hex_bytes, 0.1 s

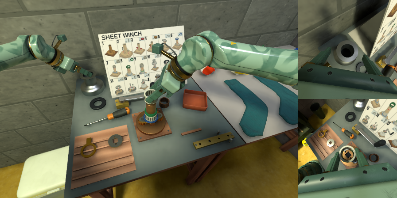R 10 334 351, -56 82 13, 24 1 97, 47. L -317 384 563, 34 79 51, 83 0 -56, 98. Base. Head 6 46. Camera 1295, 0 72 70, 100 0 0

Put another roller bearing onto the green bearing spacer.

7EC7F98107F68037F9A0F8008008008008008001C0800800800800800
